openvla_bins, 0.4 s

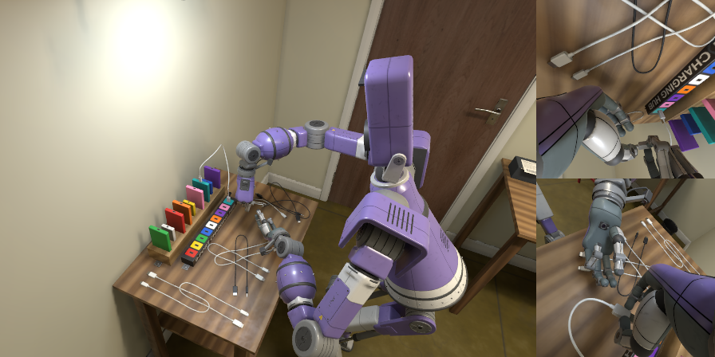R -76 95 1284, -4 49 87, -13 86 -49, 4, tips 18 32 107, 18 59 108, 7 45 63, -10 43 56. L -34 137 1250, -46 -78 43, 1 -49 -87, 20, tips 15 -29 124, 24 -64 125, 6 -64 125, -10 -41 66. Base. Camera 1049, 8 -74 -66

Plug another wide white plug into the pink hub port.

128 128 128 128 128 128 0 128 128 128 128 128 128 128 128 128 128 128 128 129 126 131 127 127 134 53 128 128 128 128 128 128 128 128 128 128 128 128 128 128 128
